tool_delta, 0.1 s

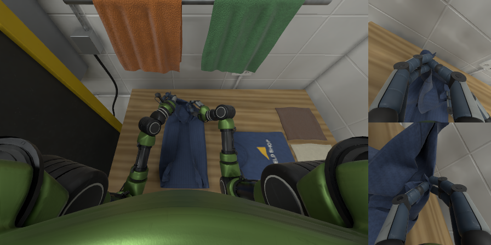R 42 614 451, -61 27 75, 26 -82 50, 0, tips 0 -8 147, 12 7 147, -12 7 148. L -83 541 451, 0 41 91, 91 -38 17, 0, tips 0 5 145, 12 -4 146, -12 -6 145. Base. Head 0 62. Camera 1550, 0 88 47, 100 0 0

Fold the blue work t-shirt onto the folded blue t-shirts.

R496516487500505500501t500521489i500484493m500483491 L500500500t500468477i500526485m500522487 B500500500
